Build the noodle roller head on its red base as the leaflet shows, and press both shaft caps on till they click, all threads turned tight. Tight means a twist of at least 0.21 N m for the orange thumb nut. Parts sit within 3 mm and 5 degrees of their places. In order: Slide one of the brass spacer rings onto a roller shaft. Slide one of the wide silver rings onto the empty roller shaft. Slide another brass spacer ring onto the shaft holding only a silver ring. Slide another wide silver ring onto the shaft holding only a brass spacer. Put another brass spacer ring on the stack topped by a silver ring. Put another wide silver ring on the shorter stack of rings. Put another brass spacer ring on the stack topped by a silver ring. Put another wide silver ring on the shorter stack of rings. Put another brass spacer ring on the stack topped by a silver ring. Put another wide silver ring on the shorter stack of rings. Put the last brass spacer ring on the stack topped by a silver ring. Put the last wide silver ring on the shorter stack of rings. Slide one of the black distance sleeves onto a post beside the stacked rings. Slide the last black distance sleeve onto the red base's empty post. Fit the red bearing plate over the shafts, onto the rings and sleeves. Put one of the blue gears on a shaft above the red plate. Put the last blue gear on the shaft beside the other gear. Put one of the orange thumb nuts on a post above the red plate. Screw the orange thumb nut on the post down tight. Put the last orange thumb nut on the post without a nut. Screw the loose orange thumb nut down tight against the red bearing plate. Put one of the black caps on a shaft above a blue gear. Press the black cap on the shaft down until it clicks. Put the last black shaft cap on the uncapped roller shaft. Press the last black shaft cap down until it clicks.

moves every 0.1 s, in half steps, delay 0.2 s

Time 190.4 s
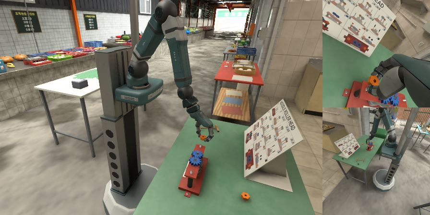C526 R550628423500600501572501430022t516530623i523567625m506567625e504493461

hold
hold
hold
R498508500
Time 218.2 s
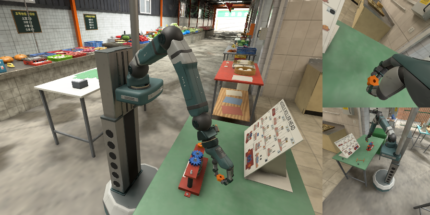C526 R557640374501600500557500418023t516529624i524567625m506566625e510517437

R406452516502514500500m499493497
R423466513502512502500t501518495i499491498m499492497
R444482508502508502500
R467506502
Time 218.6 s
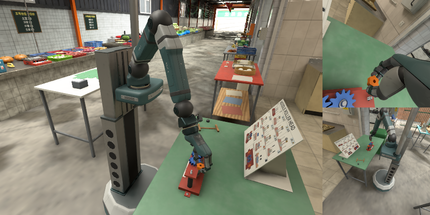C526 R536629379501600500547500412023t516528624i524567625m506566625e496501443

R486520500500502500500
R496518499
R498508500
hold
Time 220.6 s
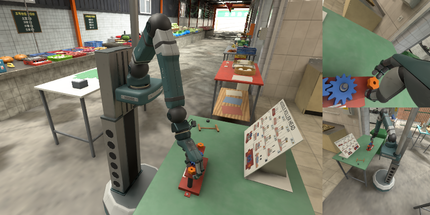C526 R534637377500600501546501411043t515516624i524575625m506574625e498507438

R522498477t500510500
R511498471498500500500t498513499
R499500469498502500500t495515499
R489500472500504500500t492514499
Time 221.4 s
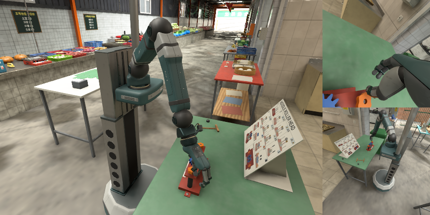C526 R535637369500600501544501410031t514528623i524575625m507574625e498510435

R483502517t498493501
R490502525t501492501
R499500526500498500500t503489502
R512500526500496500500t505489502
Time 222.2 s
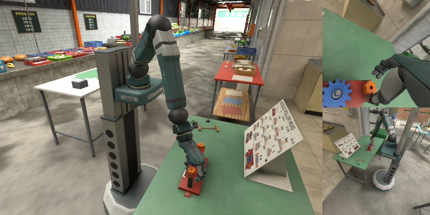C526 R534637376500600501546501411049t510510624i524575625m507574625e498507438

R520500479t507510500
R511498473t503512499
R501498474498502500500t499512499
R490500474498504500500t497511499
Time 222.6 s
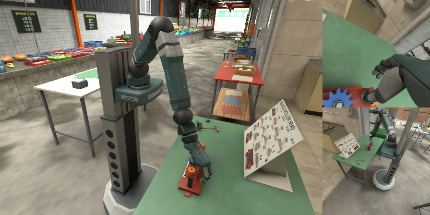C526 R539637373500600501547501412046t523513625i524575625m507574625e499509437

R481500478500504500500
R475502490500504500500t493502500
R473502501500504500500t491498501
R476502512t489495501
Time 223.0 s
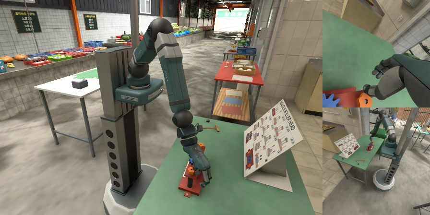C526 R536637369500600501545501411033t524526623i524575625m507574625e498510435

R482502521t489490501
R489504529t492487501
R499504530500498500500t497484502
R509502528500496500500t502484502
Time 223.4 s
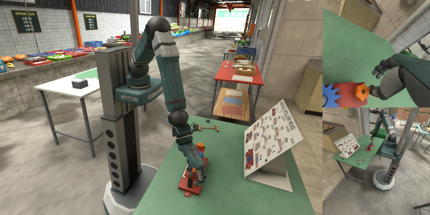C526 R531637371500600501543500410030t509529622i524575625m507574625e496508436

R519502520500494500500t506487502
R529502511500494500500t509493502
R528502501t511499501
R524500490500498500500t511505501
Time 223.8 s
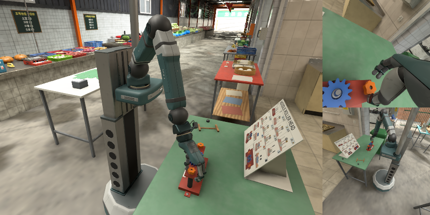C526 R535637376500600500547501411050t507509624i524575625m507574625e498508437

R520500479t509509500
R513498472t506513500
R501498472500504500500t501515499
R491500472t498516499
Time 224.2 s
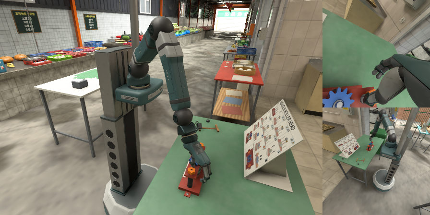C526 R539637373500600501548501412051t522508625i524575625m507574625e500510437

R481500478498504500500t496511499
R476500488498504500500t490509499
R473500501500504500500t489502500
R476502512t489497501
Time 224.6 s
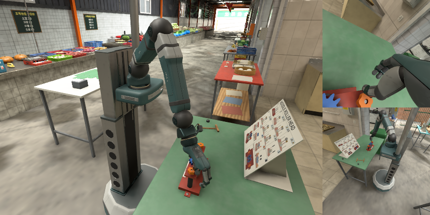C526 R535637368500600501544500410032t523528623i524575625m507574625e498510435

R482502519t491492501
R489502527t493489502
R499504528500498500500t497486502
R511502528500496500500t501485502
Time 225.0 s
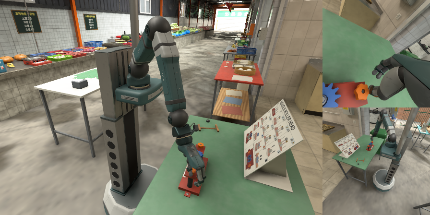C526 R532637371500600501543501410028t511531622i524575625m507574625e496509435

R521502522500494500500t505487502
R528502515500494500500t510491501
R528502501t513498501
R526500488500498500500t514504501
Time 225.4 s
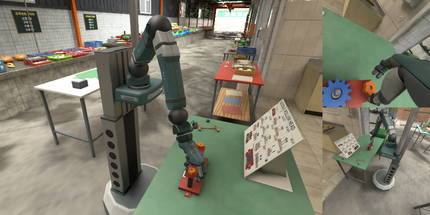C526 R535637376500600501547501412049t505510624i524575625m507574625e498508437

R520500479t511509501
R511498471t507513500
R501498472500504500500t501514499
R490500474t498514499
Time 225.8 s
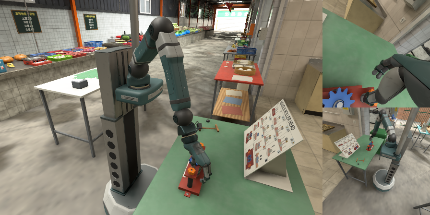C526 R539638373500600501548501412049t523510625i524575625m507574625e500510436

R481500478498506500500t493510499
R474500483498506500500t490506500
R470500495500504500500t489500500
R472502511500504500500t490496501
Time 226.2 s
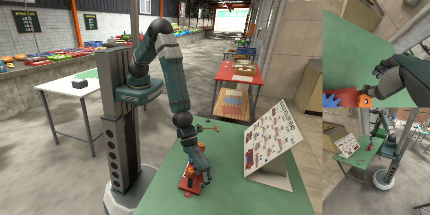C526 R535637368500600501544501410032t522527623i524575625m507574625e498511435

R480502523t493494501
R489502530t496492501
R500502533500496500500t500490501
R513500531500494500500t503490501
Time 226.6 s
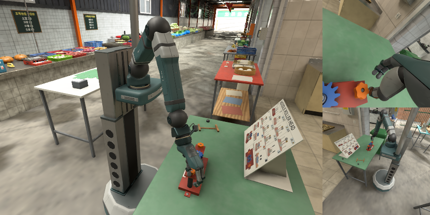C526 R531638371501600501542500409033t510527623i524575625m507574625e496509436

R525500523500494500500t506491501
R532500514500494500500t509496501
R535500500500494500500t510501501
R533500485500496500500t508505500
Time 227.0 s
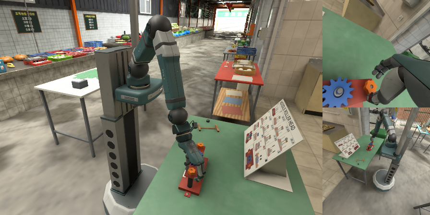C526 R534638377500600501546501411047t510512624i524575625m507574625e498508437

R523500475t505507500
R513500470t502509499
R500500467500502500500t499509499
R487500469500506500500t496508499
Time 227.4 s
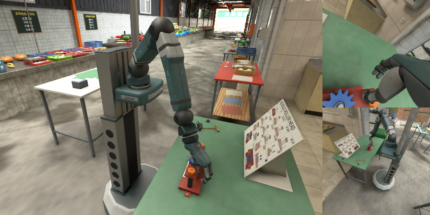C526 R539638373500600501548501412045t521514625i524575625m507574625e500510436

R477500478498506500500t494506500
R470500489498506500500t492502500
R467500502500506500500t492499500
R469502513t494495501
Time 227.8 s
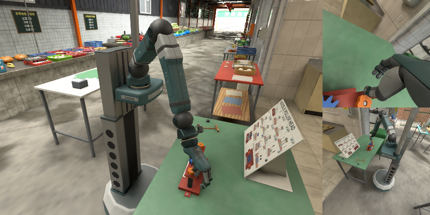C526 R535638368500600501544500410033t519526624i524575625m507574625e498511435

R478502523t496494501
R489500530t499492501
R500502533500498500500t501492501
R513500531500494500500t504492501
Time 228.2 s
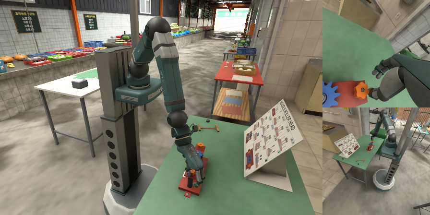C526 R531638372500600501542500409035t510524624i524575625m507574625e496509436

R516500523t507494501
Rt509497501
Rt509501500
Rt506503500
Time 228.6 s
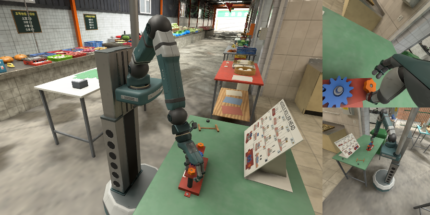C526 R533638376500600501545500411045t513514625i524575625m507574625e497508437

Rt504505500
R510500500500498500500t503506500
R524500502500496500500t502507500
R531500497500494500500t502508499
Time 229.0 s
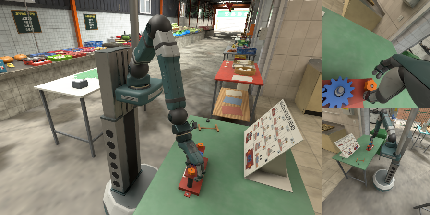C526 R533638376500600501545501411046t516514625i524575625m507574625e498508437

R531498485t501509499
R523498475t499509499
R511500470
R499500469500502500500t496504499
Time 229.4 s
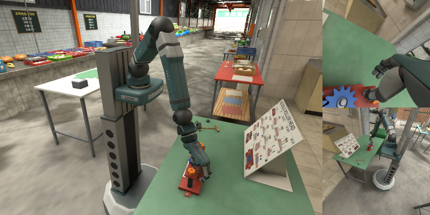C526 R539638374500600501548501412040t519519624i524575625m507574625e500509437

R487500471500504500500
R477500480500506500500t494499500
R470500489500506500500t496497500
R467500500498506500500t496495501
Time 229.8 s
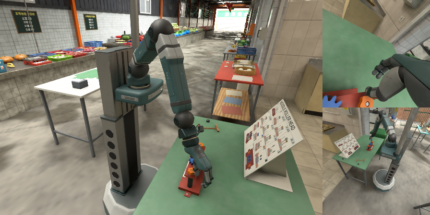C526 R537638368500600501545501411034t517525623i524575625m507574625e499511435

R466500510498506500500t497494501
R474500522t499493501
R482500533500500500500t501494501
R495500538500496500500t502495501
